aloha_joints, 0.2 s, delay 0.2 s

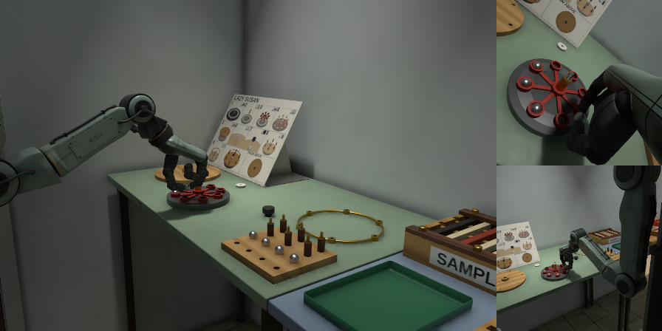R joints -1 -7 124 -6 -78 7, 522 3 51, 3 -2 -100, 99 -14 3, 6, tips 22 37 129, 25 70 131, 8 54 76, -13 51 67. Torso joints 610. Base. Camera -20 -947 380, 60 77 -23, 79 -62 1
[-0.015, -0.119, 2.161, -0.109, -1.370, 0.130, 0.05, 0.022, 0.037, 0.129, 0.025, 0.070, 0.131, 0.008, 0.054, 0.076, -0.013, 0.051, 0.067, 0.610, 0.000, 0.000, 0.000]

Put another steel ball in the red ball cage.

[-0.051, -0.133, 2.099, -0.117, -1.295, 0.163, 0.00, 0.023, 0.041, 0.127, 0.025, 0.066, 0.128, 0.008, 0.054, 0.076, -0.013, 0.051, 0.067, 0.610, 0.000, 0.000, 0.000]
